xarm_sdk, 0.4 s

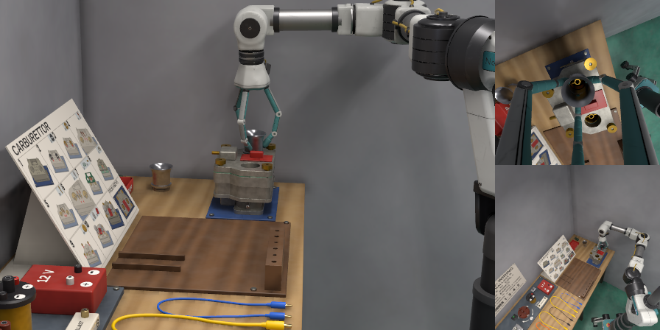R 131 -715 129, -7 -4 -100, -9 100 -3, 37, tips 0 -25 198, 23 11 199, -21 13 198. Base. Camera 1109 966 644, -48 -83 -28, -87 49 2
arm.set_servo_cartesian([130.7, -715.3, 129.1, -178.2, -4.2, -174.9])
arm.set_gripper_position(181)
arm.move_thumb(0.0, -24.5, 198.2)
arm.move_index(23.3, 11.4, 198.7)
arm.move_middle(-20.5, 13.5, 197.6)
base.move(0.0, 0.0, 0.0)

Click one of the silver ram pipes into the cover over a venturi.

arm.set_servo_cartesian([129.0, -716.5, 123.0, -178.5, -4.6, -174.8])
arm.set_gripper_position(172)
arm.move_thumb(0.0, 14.0, 183.4)
arm.move_index(-26.5, -14.1, 173.4)
arm.move_middle(24.6, -14.2, 175.1)
base.move(0.1, -0.2, 0.0)
